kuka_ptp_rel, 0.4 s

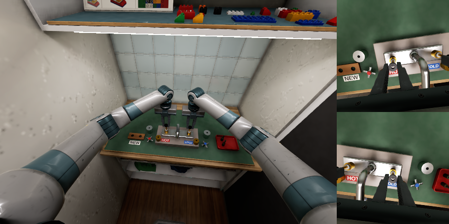R joints 58 13 -60 69 53 -96 46, 697 -85 148, 0 0 -100, -1 -100 0, 24. L joints 59 13 -63 68 55 -94 46, 698 76 148, 0 0 -100, -1 -100 0, 24. Torso joints 933. Base. Camera 140 8 821, 71 7 -70, 9 -100 0

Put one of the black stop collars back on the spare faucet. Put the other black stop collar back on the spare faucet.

R: PTP_REL {A1 -0.10, A2 -0.07, A3 -0.05, A4 -0.31, A5 -0.10, A6 0.26, A7 -0.17}
R: GRIP(0.0)
L: PTP_REL {A1 -0.23, A2 -0.06, A3 -0.07, A4 -0.15, A5 -0.16, A6 0.27, A7 -0.05}
L: GRIP(0.0)
